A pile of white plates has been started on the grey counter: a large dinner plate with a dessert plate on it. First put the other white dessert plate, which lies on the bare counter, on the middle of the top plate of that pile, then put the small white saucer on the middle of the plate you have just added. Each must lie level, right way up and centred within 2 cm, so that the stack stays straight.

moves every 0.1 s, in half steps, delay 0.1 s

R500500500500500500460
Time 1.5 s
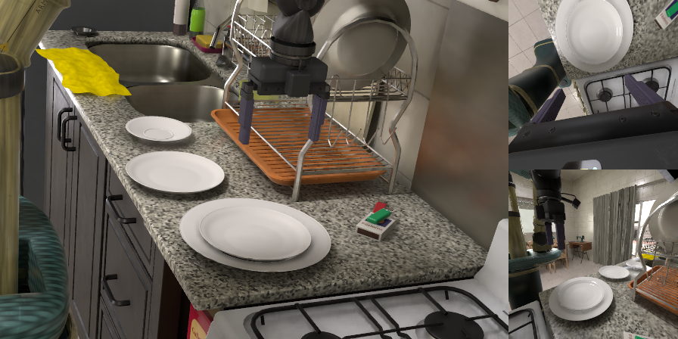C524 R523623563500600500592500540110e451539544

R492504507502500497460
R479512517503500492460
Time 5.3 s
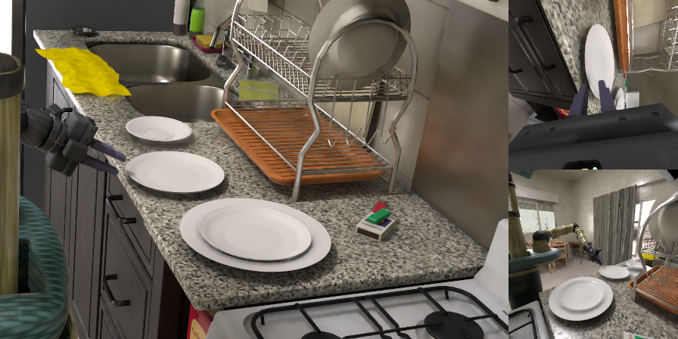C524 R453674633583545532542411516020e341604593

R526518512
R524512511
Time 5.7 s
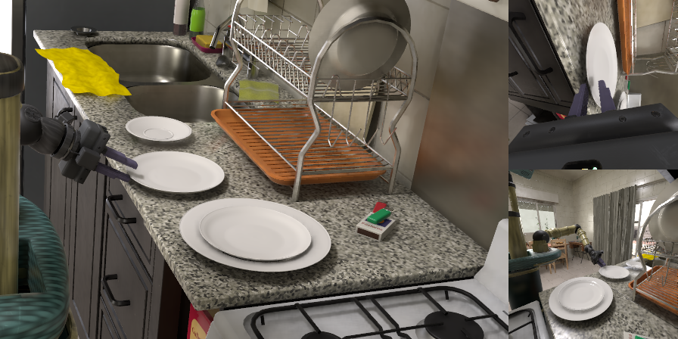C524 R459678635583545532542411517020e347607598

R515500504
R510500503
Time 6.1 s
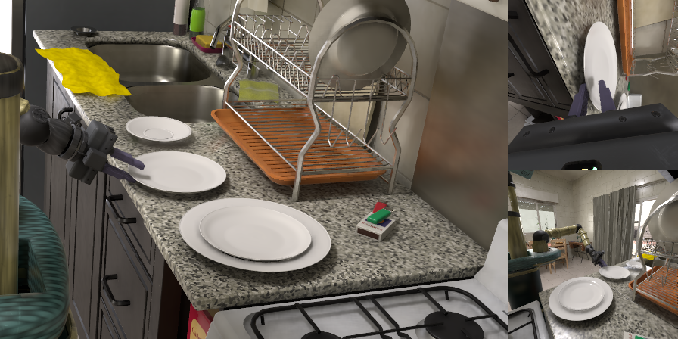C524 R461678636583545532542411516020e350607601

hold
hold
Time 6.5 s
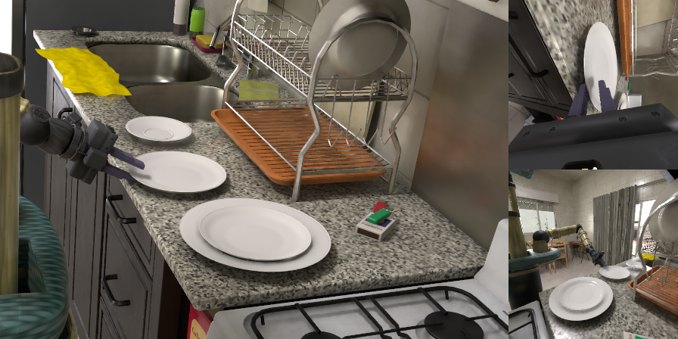C524 R462678636583545532542411517020e351607601

hold
hold
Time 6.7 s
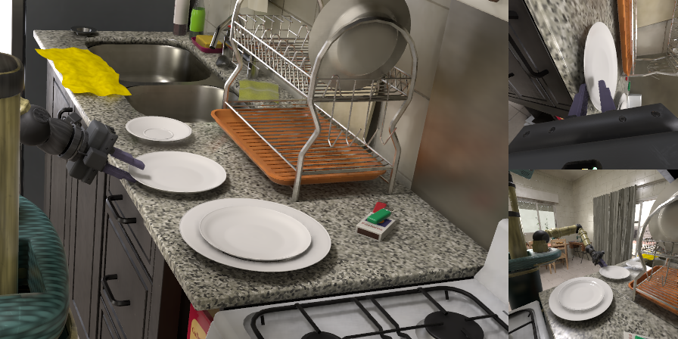C524 R462678636583545532542411517020e351607601

hold
hold
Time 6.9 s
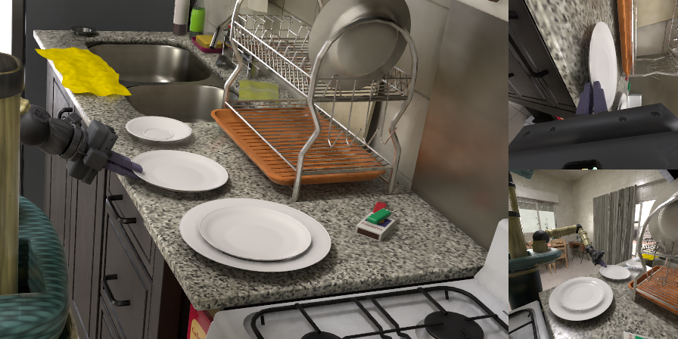C524 R462679636583545532542411517004e351607601

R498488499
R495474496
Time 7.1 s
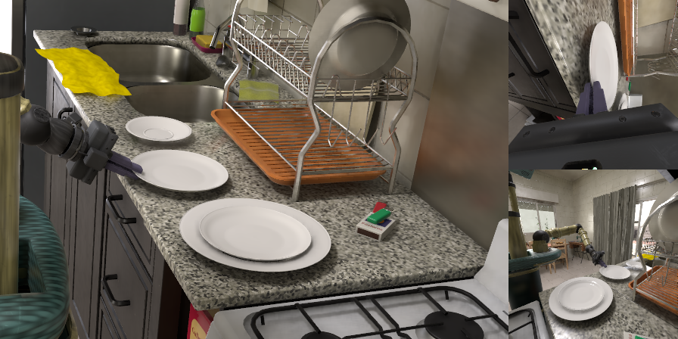C524 R462679636583546532543411517004e351606601

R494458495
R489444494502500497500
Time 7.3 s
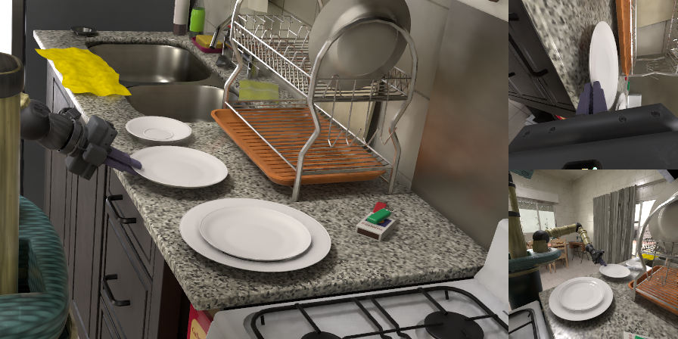C524 R461675636583546532543411517004e351604600

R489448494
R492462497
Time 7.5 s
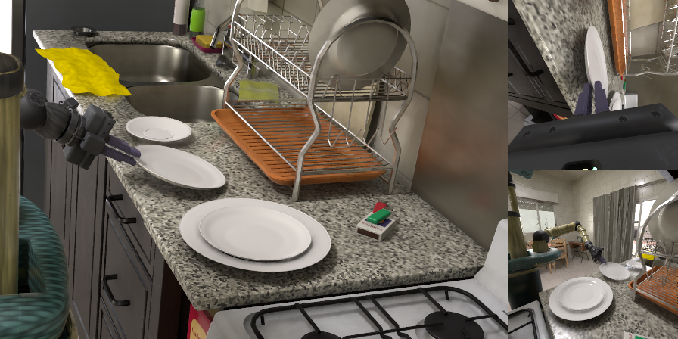C524 R460669636583545533542411516008e349600598

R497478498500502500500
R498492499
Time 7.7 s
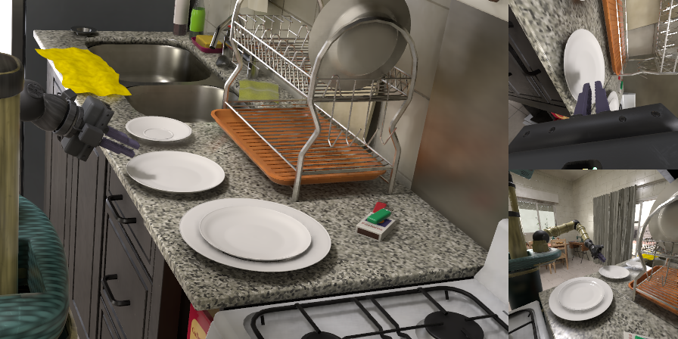C524 R459665635583545532542411516003e348596596

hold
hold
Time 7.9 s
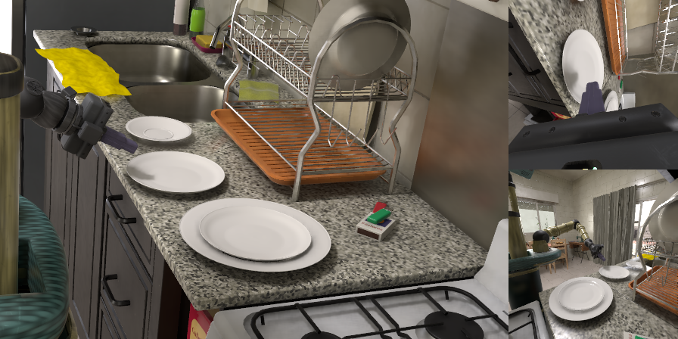C524 R459665635583545532542411516000e348595595

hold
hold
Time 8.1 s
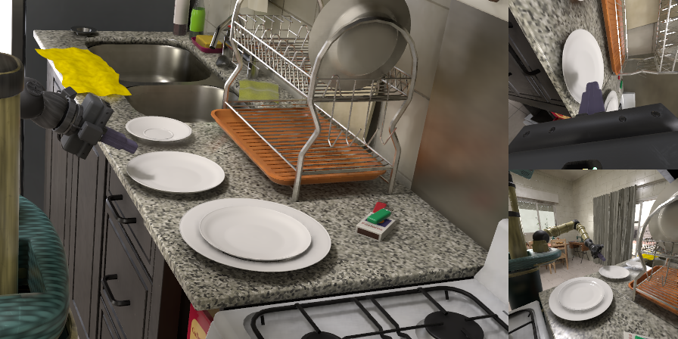C524 R459665635583545532542411516000e348596595

R486512495500500500520
R474526491
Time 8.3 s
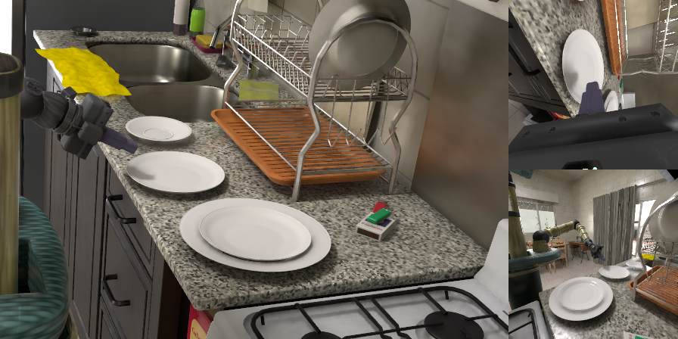C524 R459665635584545532542411516000e347596595

R470536490
R474540491
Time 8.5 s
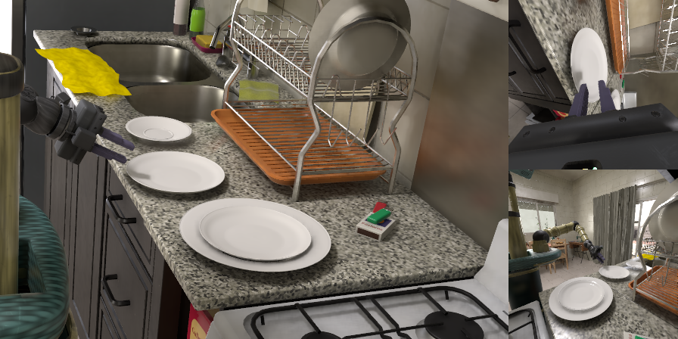C524 R455669634584545532542411516020e345599594

R494538498
R514534505
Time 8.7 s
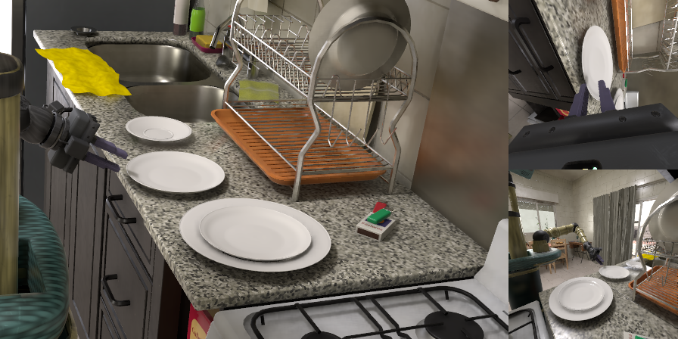C524 R453673633584545532542411516020e342603593

R526524509
R526514509
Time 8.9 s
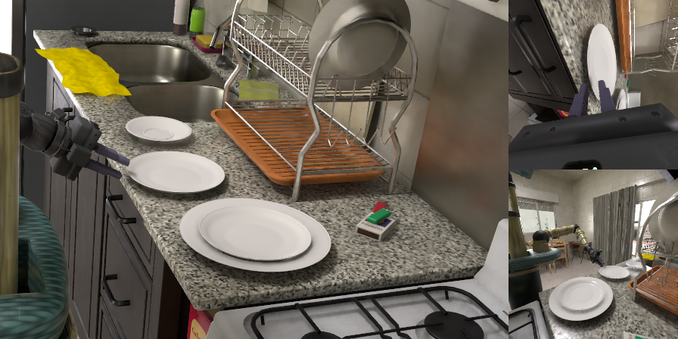C524 R455677634584545532542411516020e343607595

R521506509
R520502507
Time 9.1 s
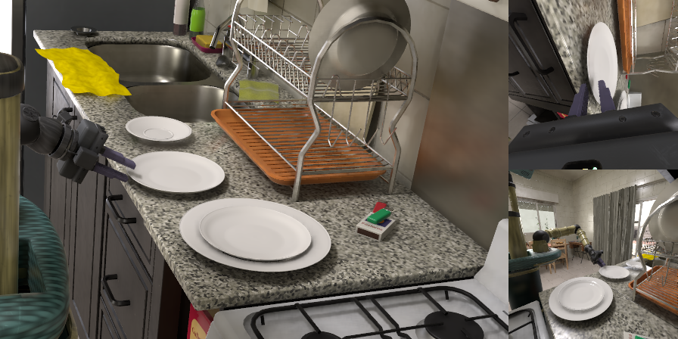C524 R458678635584545532542411516020e346608597

R518502506
R512502504
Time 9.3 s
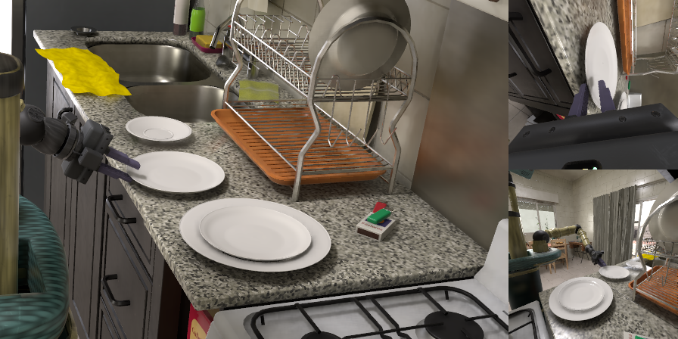C524 R460678636584545532542411516020e348608599

R506500502
hold
